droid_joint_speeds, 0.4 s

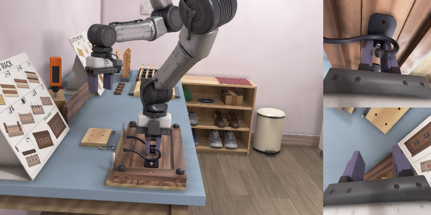R joints -29 17 -45 118 -10 -86 88, 98 -78 162, 0 0 -100, 65 76 0, 54. L joints -45 21 -42 92 -22 -48 149, -91 152 39, 0 -1 -100, -100 0 0, 18. Torso joints 761. Base. Camera -96 1296 462, -1 -97 -25, -100 0 6

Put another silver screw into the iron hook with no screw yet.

[0.00, 0.00, 0.00, 0.00, 0.00, 0.00, 0.00, 0.03, 0.00, 0.00, 0.00, 0.00, 0.00, 0.00, 0.00, 0.81, 0.000, 0.000, 0.000, 0.000]
